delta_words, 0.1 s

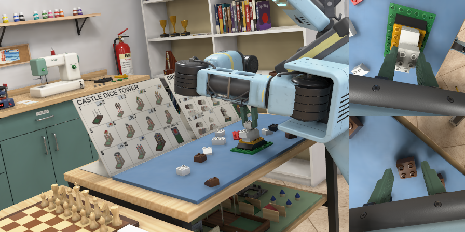R 424 459 1576, 0 100 1, 9 1 -100, 48. L 219 405 1459, 0 100 0, 70 0 -71, 31. Base. Camera 1328, -3 23 97, 99 12 0

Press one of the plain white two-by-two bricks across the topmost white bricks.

R left 2 down 17 away 1 tipaway 0 L right 1 down 3 away 2 close 31 B500500500
